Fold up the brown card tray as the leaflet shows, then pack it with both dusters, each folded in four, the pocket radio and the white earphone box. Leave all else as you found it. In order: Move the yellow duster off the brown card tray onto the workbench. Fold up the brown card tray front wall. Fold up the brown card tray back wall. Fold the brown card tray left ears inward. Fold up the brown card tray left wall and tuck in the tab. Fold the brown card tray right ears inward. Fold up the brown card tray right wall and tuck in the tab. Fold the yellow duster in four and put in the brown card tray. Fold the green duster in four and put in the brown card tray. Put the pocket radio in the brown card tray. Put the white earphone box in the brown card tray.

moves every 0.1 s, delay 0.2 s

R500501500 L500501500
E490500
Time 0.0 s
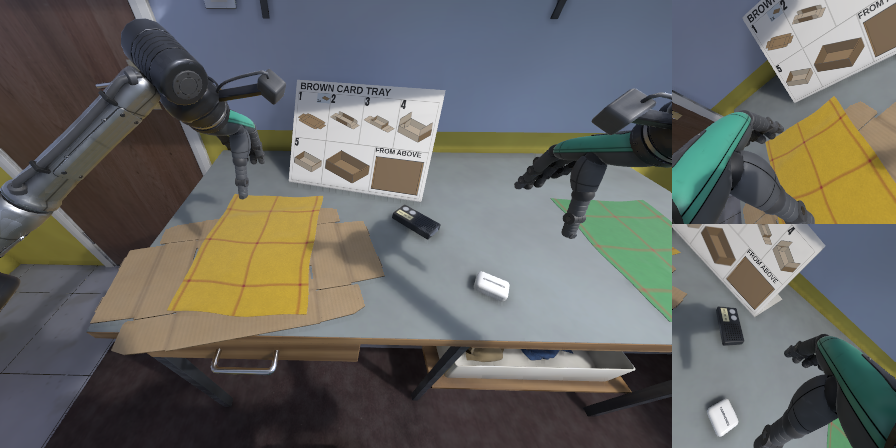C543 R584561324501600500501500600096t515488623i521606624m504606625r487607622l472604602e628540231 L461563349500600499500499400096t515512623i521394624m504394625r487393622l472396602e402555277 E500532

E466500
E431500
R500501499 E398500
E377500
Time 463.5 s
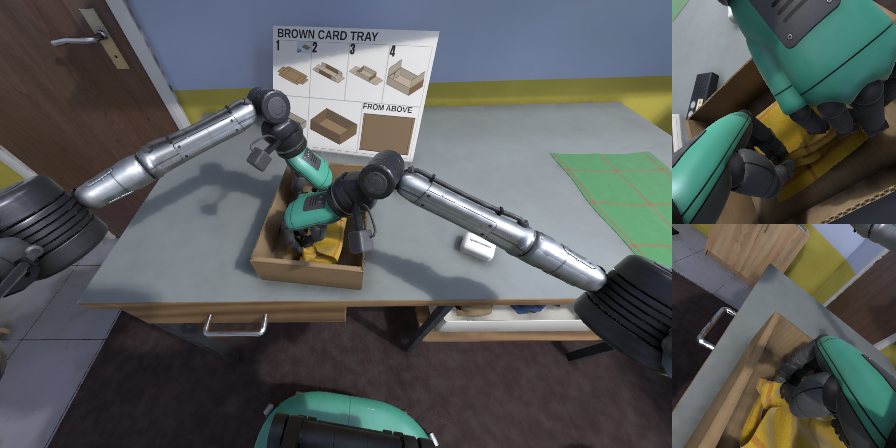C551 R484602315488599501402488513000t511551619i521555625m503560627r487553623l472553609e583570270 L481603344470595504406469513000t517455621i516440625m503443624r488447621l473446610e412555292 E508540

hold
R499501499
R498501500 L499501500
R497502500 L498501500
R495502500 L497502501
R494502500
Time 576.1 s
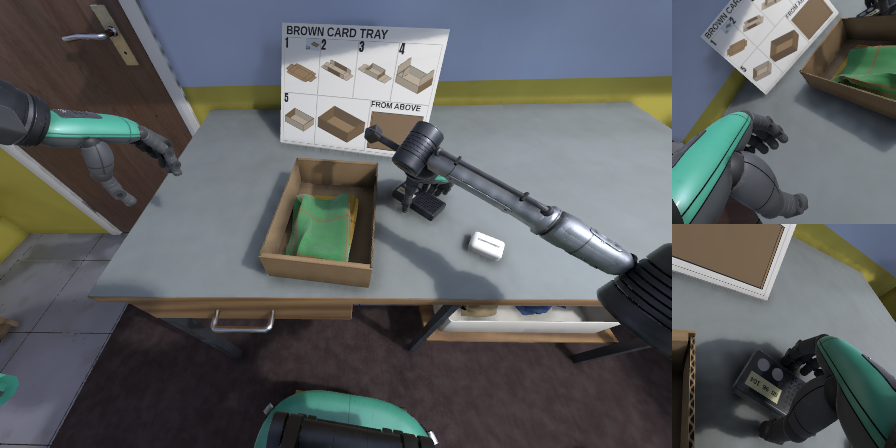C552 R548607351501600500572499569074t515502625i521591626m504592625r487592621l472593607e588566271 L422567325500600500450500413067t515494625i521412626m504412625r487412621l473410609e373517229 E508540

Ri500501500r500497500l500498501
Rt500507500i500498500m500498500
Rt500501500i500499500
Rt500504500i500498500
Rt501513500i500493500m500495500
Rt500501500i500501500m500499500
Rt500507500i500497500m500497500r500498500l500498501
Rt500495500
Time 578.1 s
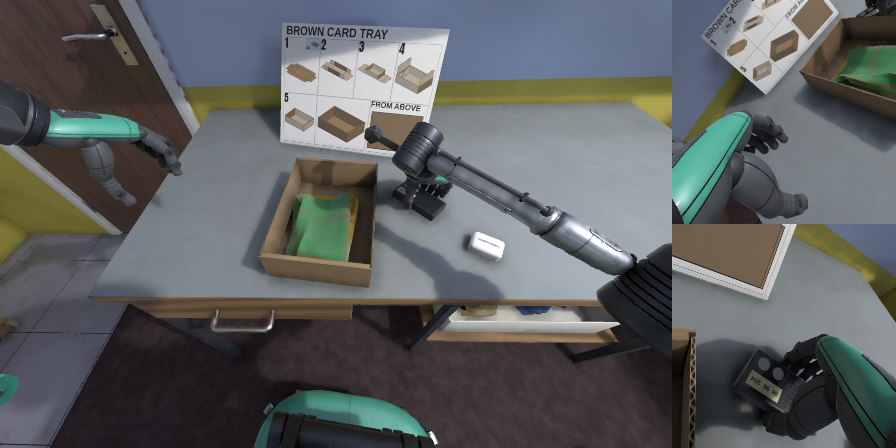C552 R548607351501600500572499569052t515514624i521582625m504581625r487582621l472583610e588566271 L422567325500600500450500413067t515494625i521412626m504412625r487412621l473410609e373517229 E508540

Rt501522496i500488499m500493499r501497500
Rt501526495i500485499m500490499l500498500
Ri500485498l500497500
hold
Rl501500500
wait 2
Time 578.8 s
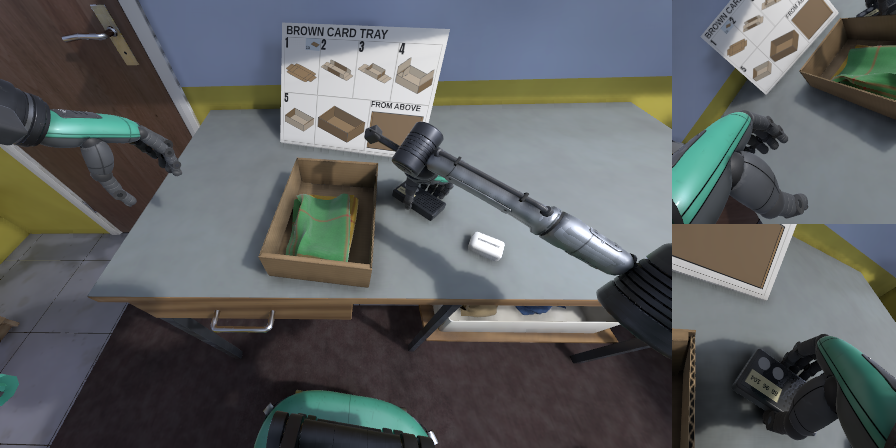C552 R548607351501600500572499569050t516514625i521580625m504580625r488580622l473579609e588566271 L422567325500600500450500413067t515494625i521412626m504412625r487412621l473410609e373517229 E508540

hold
R500499500
R500497500
R500495500
R500493499
R500490499
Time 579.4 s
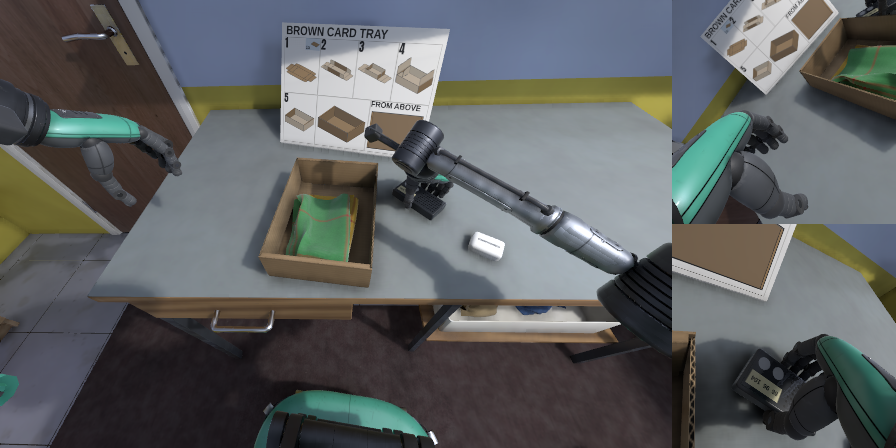C552 R548606351501600500572499569050t516514625i521580625m504580625r488580622l473579609e588565271 L422567325500600500450500413067t515494625i521412626m504412625r487412621l473410609e373517229 E508540

R500487499
R500485500500499500500
R499483499500498500500
R498481498500497500500e504489503
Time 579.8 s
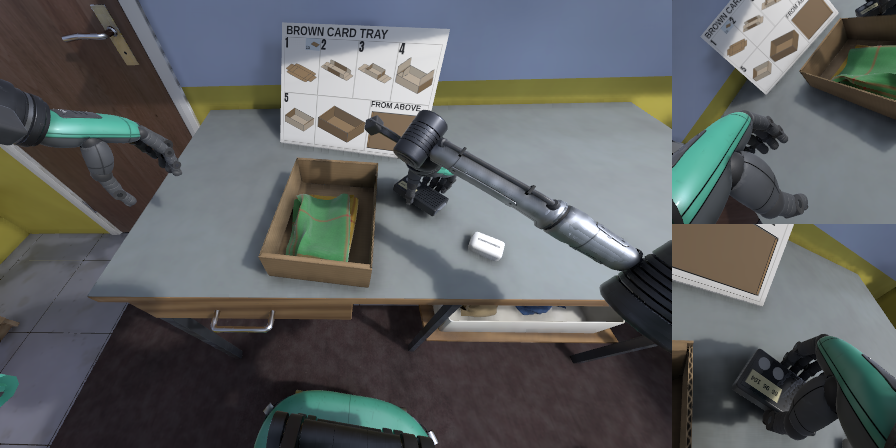C552 R548601351501600501572499569050t516514625i521580625m504580625r488580622l473579609e588564272 L422567325500600500450500413067t515494625i521412626m504412625r487412621l473410609e373517229 E508540

R498480498500496500500
R498478499500496500500
R496478498500496500500t500527494r500497499l499500500
R494479498500496500500
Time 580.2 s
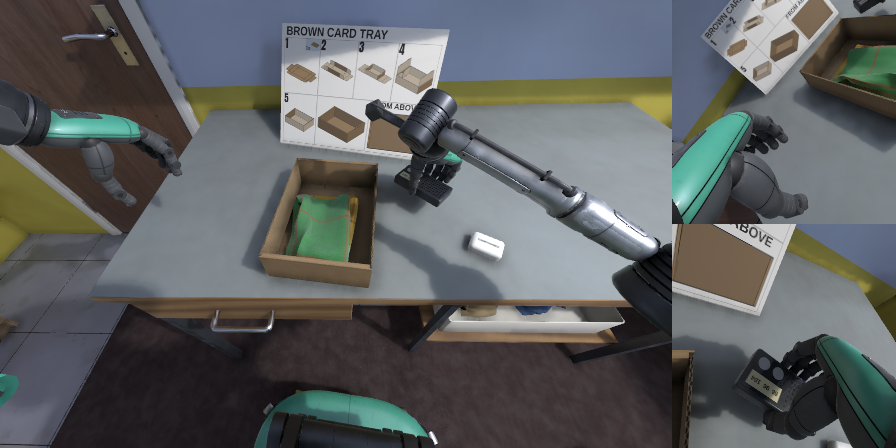C552 R547593350501600501568499573050t516514625i521580625m504580625r488580622l473579609e590560273 L422567325500600500450500413067t515494625i521412626m504412625r487412621l473410609e373517229 E508540

R492481497500495500500
R487485496500494500500
R482488495500493500500
R477493493500493500500
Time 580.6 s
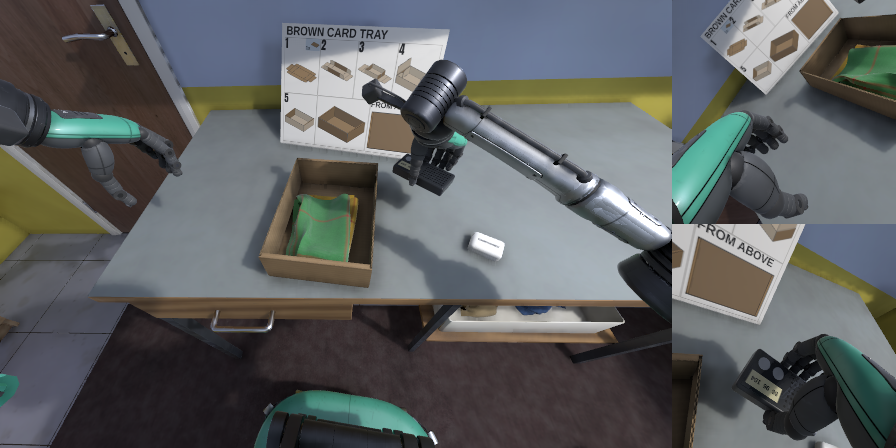C552 R543585349501600501563499577050t516515625i521580625m504580625r488580621l472579609e589558274 L422567325500600500450500413067t515494625i521412626m504412625r487412621l473410609e373517229 E508540

R474496492500492500500
R472498492500492500500
R471498493500492500500e489496507
R470498492500491500500
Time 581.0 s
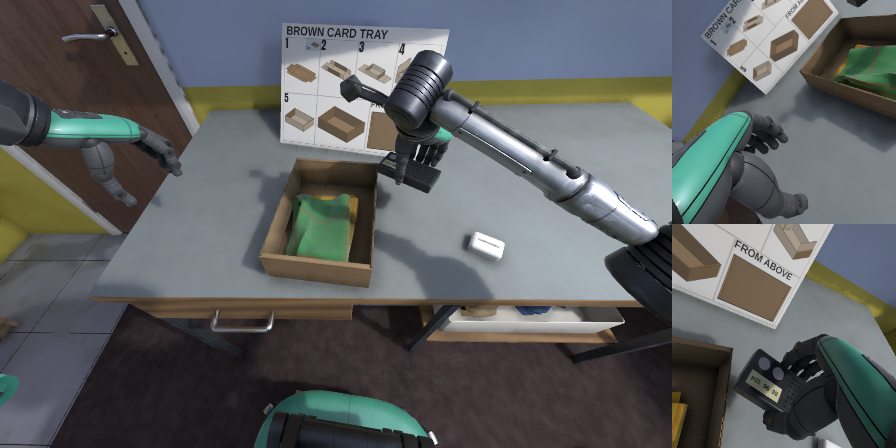C552 R533582347501600501554499584050t516515625i521580625m504580625r488580621l472579609e586558276 L422567325500600500450500413067t515494625i521412626m504412625r487412621l473410609e373517229 E508540

R470497492500491500500
R470498492500492500500
R471498493500492500500
R471498493500492500500
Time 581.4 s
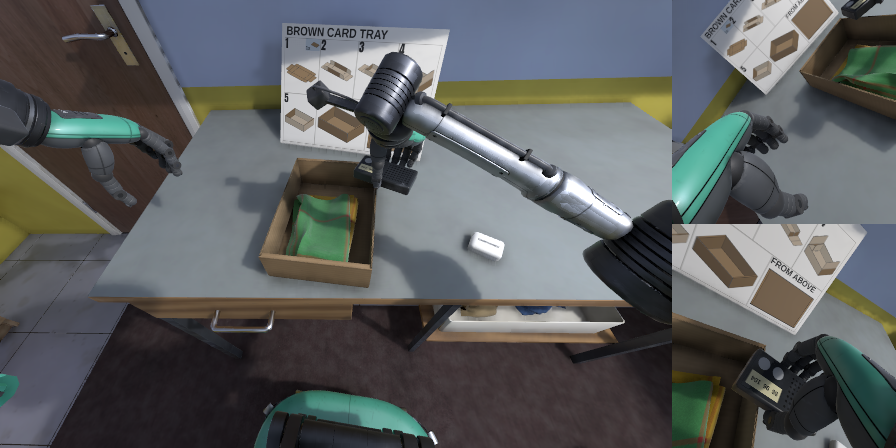C552 R521581344501600501544499590050t516515625i521580625m504580625r488580621l472579609e580557279 L422567325500600500450500413067t515494625i521412626m504412625r487412621l473410609e373517229 E508540

R471498492500491501500
R471499493500491501500e487496505
R472500494500492500500e489490507
R474501495500493500500e490487507
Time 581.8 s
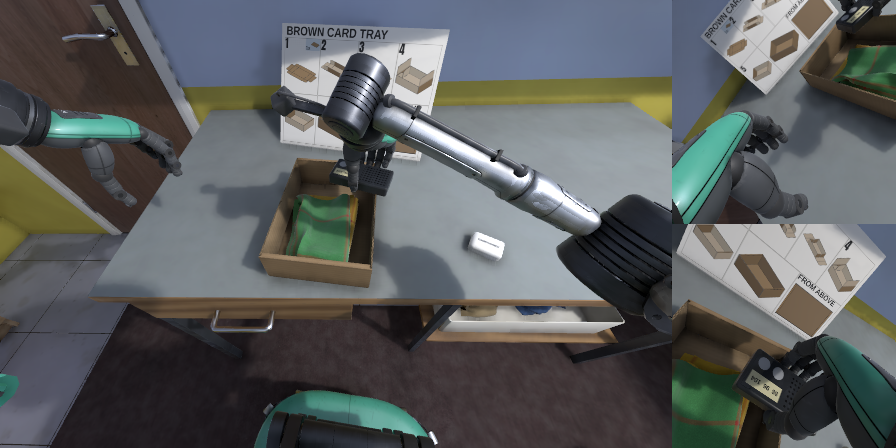C552 R508580341500600501532499595050t516515625i521580625m504580625r488580621l472579609e574557281 L422567325500600500450500413067t515494625i521412626m504412625r487412621l473410609e373517229 E508540

R476503497500493500500e490491506
R479504499500493500500e489496504
R480506500500493501500e489500502
R483507501500494501500
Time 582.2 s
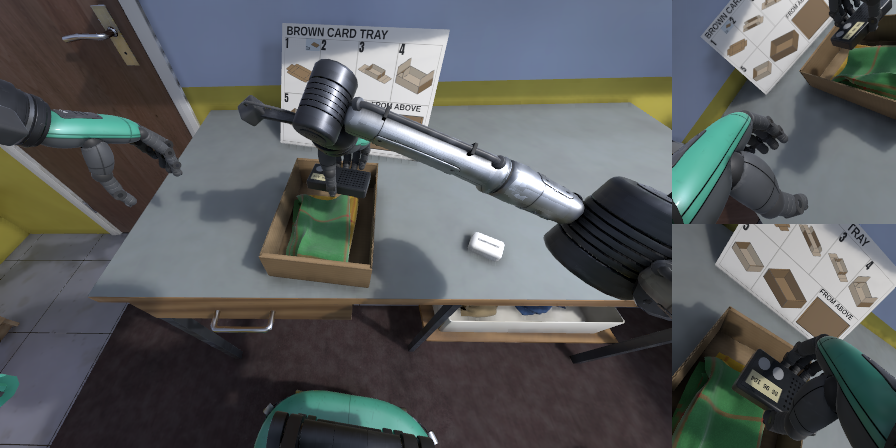C552 R498581340501600501522499597050t516515625i521580625m504580625r488580621l472579609e570553283 L422567325500600500450500413067t515494625i521412626m504412625r487412621l473410609e373517229 E508540

R486509501501495500500
R490512500501496500500
R494513500
R497514500
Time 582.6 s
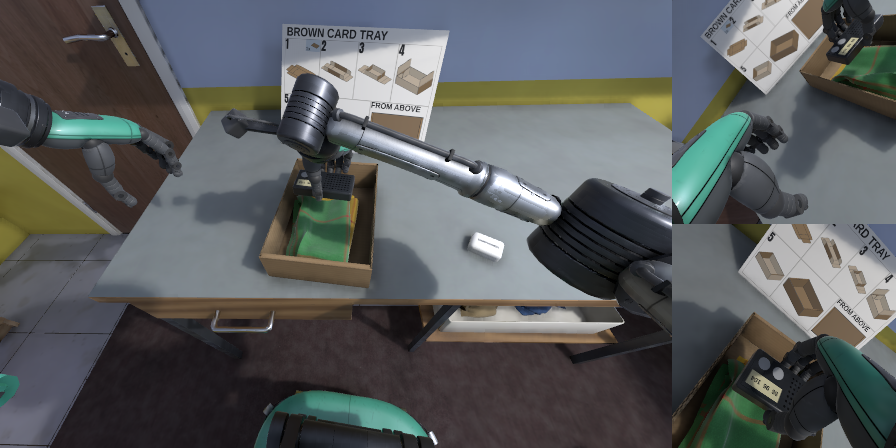C551 R492585341500600501515499599050t516515625i521580625m504580625r488580621l472579609e566554284 L422567325500600500450500413067t515494625i521412626m504412625r487412621l473410609e373518229 E508540

R499514500
R499513500
R500512500
R500509499
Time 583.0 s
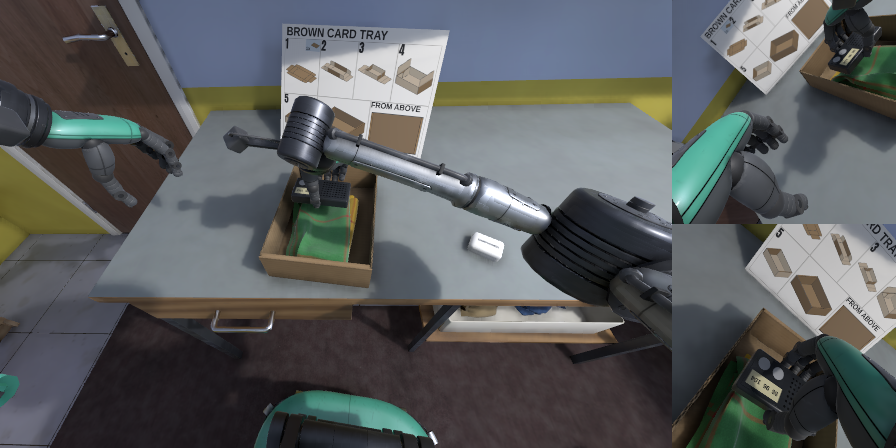C551 R491590341500600501515499599050t516515625i521580625m504580625r488580621l472579609e566557283 L422567325500600500450500413067t515494625i521412626m504412625r487412621l473410609e373518229 E508540

R501506500
R500503500
hold
hold
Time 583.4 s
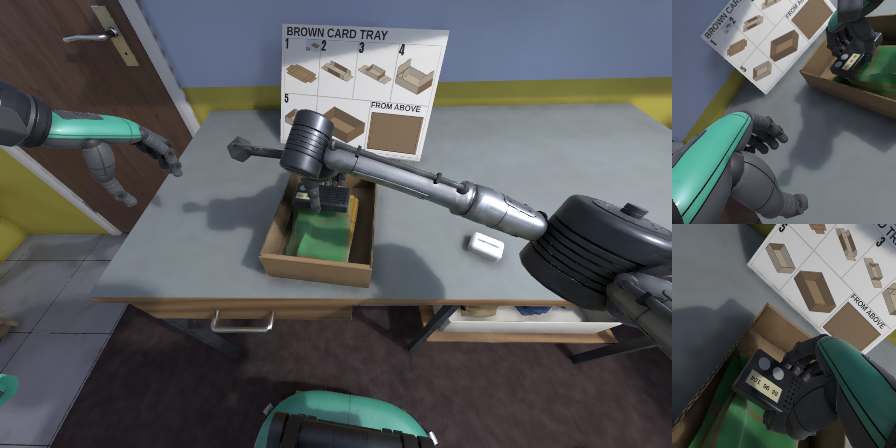C551 R491593341500600501514499599050t516515625i521580625m504580625r488580621l472579609e566558282 L422567325500600500450500413067t515494625i521412626m504412625r487412621l473410609e373518229 E508540

hold
R500501499
R500502499
R500505500
R500507500
R500508500
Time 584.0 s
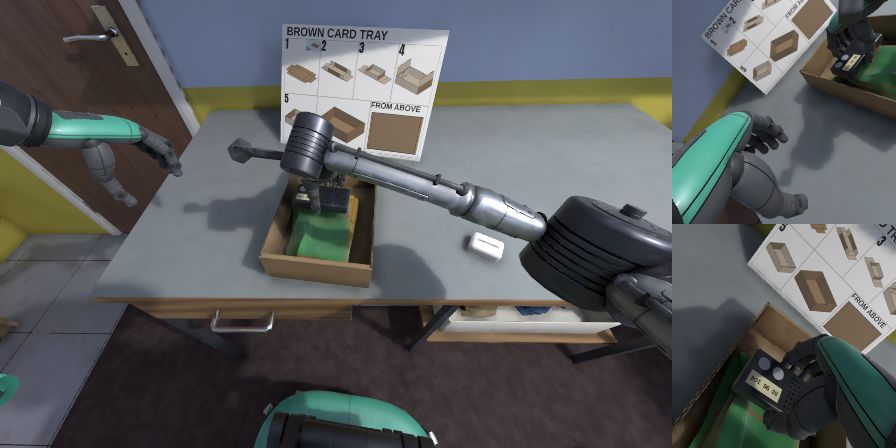C551 R491594341500600501514499599050t516515625i521580625m504580625r488580621l472579609e566559282 L422567325500600500450500413067t515494625i521412626m504412625r487412621l473410609e373518229 E508540

R501508500
R501509500
R501509499
R500509499
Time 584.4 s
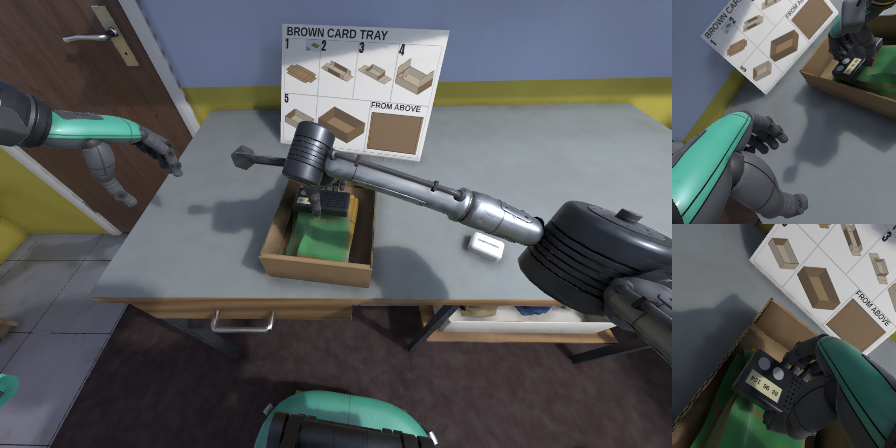C551 R492597341500600501514499599050t516515625i521580625m504580625r488580621l472579609e566560282 L422567325500600500450500413067t515494625i521412626m504412625r487412621l473410609e373518229 E508540

R500509500e501499500
R500509500
R501508500
hold
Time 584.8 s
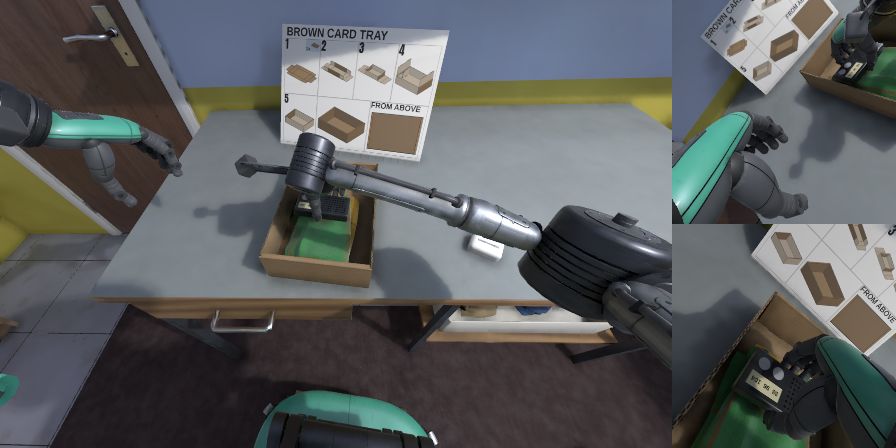C551 R492601341500600502514498599050t516515625i521580625m504580625r488580621l472579609e567561281 L422567325500600500450500413067t515494625i521412626m504412625r487412621l473410609e373518229 E508540

R500503500
R500502500t499526494i499486498r500497500
hold
hold
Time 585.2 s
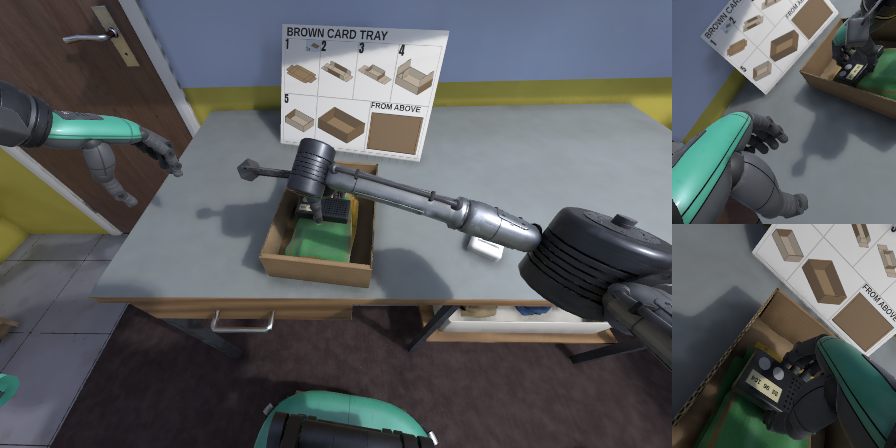C551 R492602341500600501514499599050t515515624i521580625m504580625r488580621l472579609e566561281 L422567325500600500450500413067t515494625i521412626m504412625r487412621l473410609e373518229 E508540

hold
Rm501490497
hold
R500501499
R500503499
R500505500t500519497i500490499m500493499r500498500
R500505500t500506500i500497500m500498500r500499500
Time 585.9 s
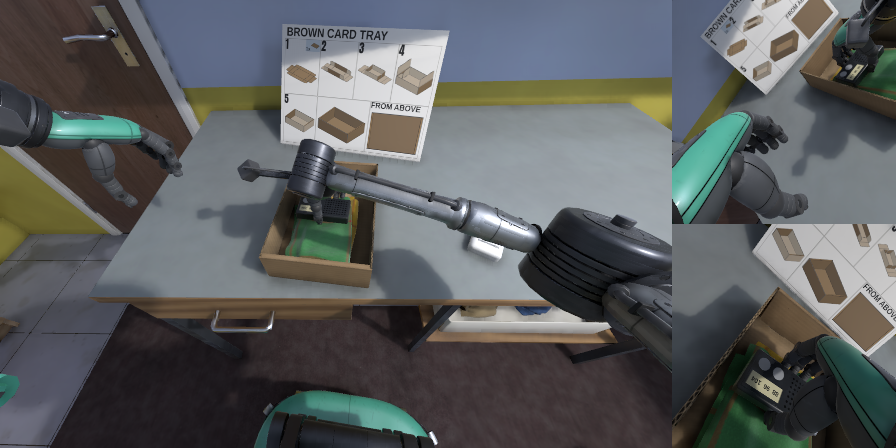C551 R492602341500600501514499599050t515514624i521580625m505580625r487580621l472579609e567561281 L422567325500600500450500413067t515494625i521412626m504412625r487412621l473410609e373518229 E508540

Rt500499500i500501500m500501500r500501500l500501500
R500502500t500499500i500502500m500501500r500502500l500502500
R500501500t500499500i500502500m500502500r500503500l500503500
Rt500498500i500503500m500503500r500503500l500503500
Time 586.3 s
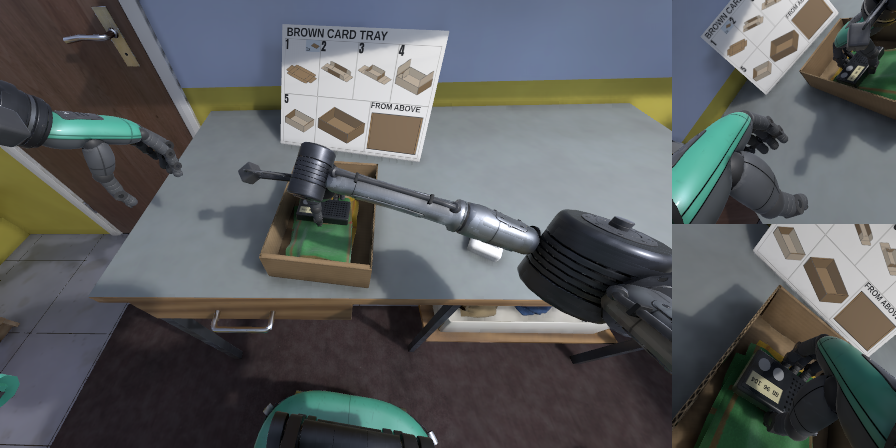C551 R492603341500600501514499599053t514512624i521581625m505581625r487580622l472579609e566562281 L422567325500600500450500413067t515494625i521412626m504412625r487412621l473410609e373518229 E508540

Rt500493500i500506500m500506500r500506500l500508500
Rt501492500l501505500
Rt501495500i500502500m500503500
Rt501499500l500502499
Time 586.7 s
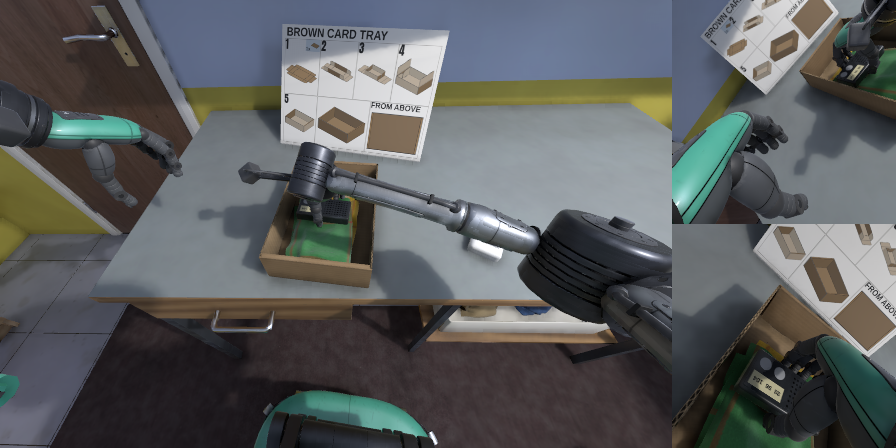C551 R492603341500600501514499599062t514509624i521586625m505585625r487585622l472587610e567562281 L422567325500600500450500413067t515494625i521412626m504412625r487412621l473410609e373518229 E508540

R500500500t500501500
R500499500
R500497500
R500495500m499500500
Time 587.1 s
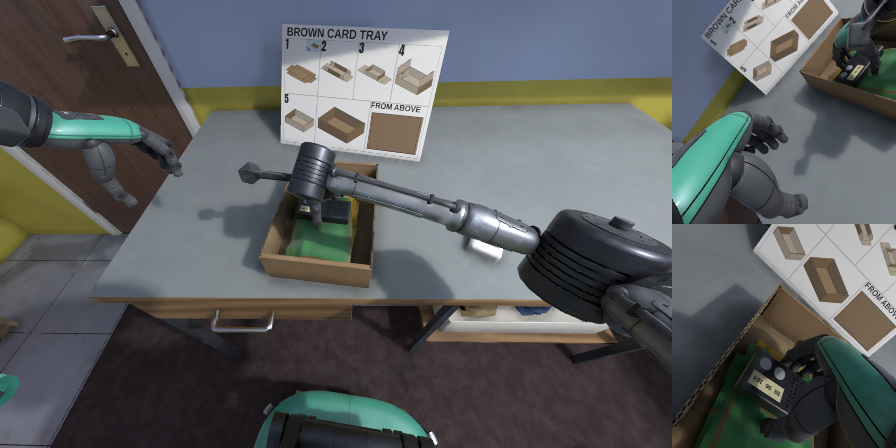C551 R492603341500600501514499599066t515506624i521587625m505587625r487587622l473589609e566562281 L422567325500600500450500413067t515494625i521412626m504412625r487412621l473410609e373518229 E508540

R500493500i500501500m499501500l500499501
R500490499
R501488499l500501500
R501486499l500501500
